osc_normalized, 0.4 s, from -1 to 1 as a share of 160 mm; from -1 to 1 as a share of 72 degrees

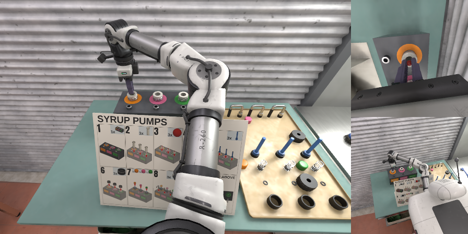R 821 200 177, 0 0 -100, 99 14 0, 12. Base. Camera 252 2 566, 72 1 -69, 2 -100 0

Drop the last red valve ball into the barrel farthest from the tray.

[-0.001, -0.004, -0.029, 0.000, 0.000, 0.000, 0.57, 0.000, 0.000, 0.000]
